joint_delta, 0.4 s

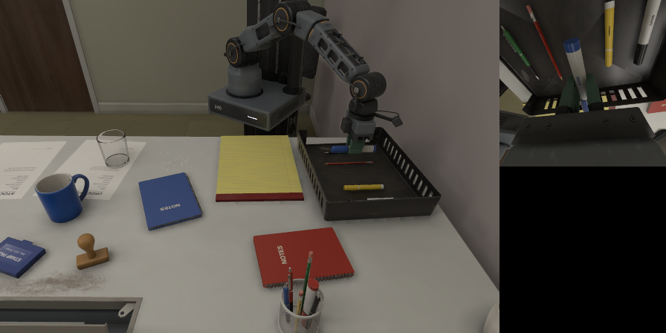R joints -69 52 65 -1 63 -58, 270 546 117, 1 -1 -100, 79 61 0, 15. Torso joints 535. Camera 1137 759 629, -68 -46 -57, -56 83 0

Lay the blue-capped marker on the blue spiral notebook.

R510492515499493501486
